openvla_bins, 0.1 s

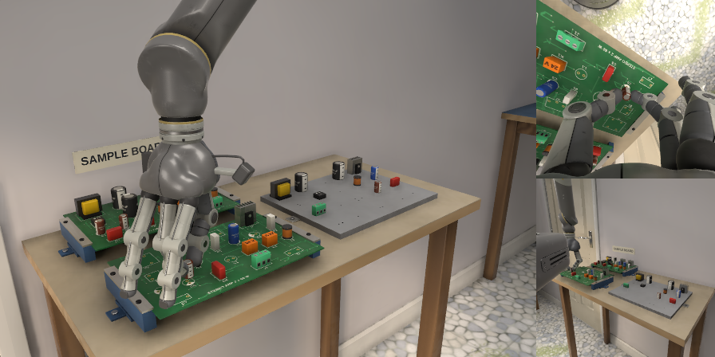R -117 116 687, 0 96 29, -39 26 -88, 11, tips 0 -17 176, 30 95 176, 0 17 177, -30 95 176. Base. Camera 404, -2 -94 -34

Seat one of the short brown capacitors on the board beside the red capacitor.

128 129 128 128 128 128 0 128 128 128 128 128 128 128 128 128 128 128 128 128 128 128
